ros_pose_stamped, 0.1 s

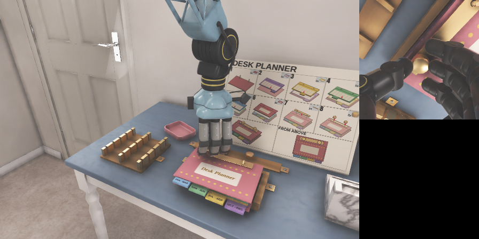R 771 -235 83, 0 0 -100, -69 -72 0, 20, tips 0 -20 176, 30 16 177, 0 23 179, -30 15 177. Base. Camera 293 -522 450, 68 57 -46, 63 -77 -2
pose: {position: {x: 0.7711, y: -0.2352, z: 0.0826}, orientation: {x: -0.928, y: 0.373, z: -0.002, w: 0.001}}
gripper: {position: 0.0195}
thumb: {thumb_x: 0.0000, thumb_y: -0.0202, thumb_z: 0.1757}
index: {index_x: 0.0303, index_y: 0.0155, index_z: 0.1772}
middle: {middle_x: 0.0000, middle_y: 0.0226, middle_z: 0.1788}
ring: {ring_x: -0.0303, ring_y: 0.0153, ring_z: 0.1773}
base: {forward: 0.0000, left: 0.0000, turn_left: 0.000}

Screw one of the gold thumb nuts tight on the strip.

pose: {position: {x: 0.7708, y: -0.2337, z: 0.0805}, orientation: {x: -0.817, y: 0.576, z: 0.002, w: 0.002}}
gripper: {position: 0.0047}
thumb: {thumb_x: 0.0000, thumb_y: -0.0186, thumb_z: 0.1756}
index: {index_x: 0.0303, index_y: 0.0166, index_z: 0.1771}
middle: {middle_x: 0.0000, middle_y: 0.0164, middle_z: 0.1768}
ring: {ring_x: -0.0303, ring_y: 0.0164, ring_z: 0.1772}
base: {forward: 0.0002, left: 0.0000, turn_left: 0.000}
